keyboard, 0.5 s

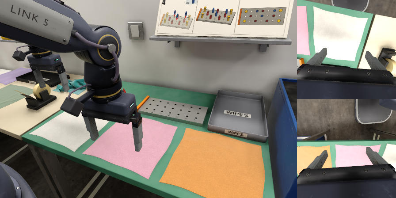R -99 295 333, 0 100 0, -93 0 36, 110. L -381 280 633, 0 100 0, -93 0 36, 110. Base. Camera 451, -3 49 87, 100 7 0

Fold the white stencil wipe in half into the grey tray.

R> a2 r1 w1 L> a2 w2 B -7 -40 -4.4
